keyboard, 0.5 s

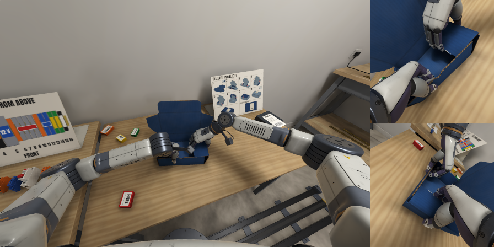R 77 568 381, -5 100 1, -99 -5 -9, 48, tips 15 10 126, 20 77 124, 4 71 123, -12 74 121, -29 86 109. L -53 569 306, 0 97 -23, -16 -22 -96, 0, tips 15 -42 124, 21 -55 125, 4 -52 124, -12 -48 121, -27 -51 110. Base. Head 0 45. Camera 616, 0 71 71, 100 0 0

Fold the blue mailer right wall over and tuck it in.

R> d3 f8 i1 l7 x15 thumb -1 1 -1 index 0 -1 0 ring 0 2 1
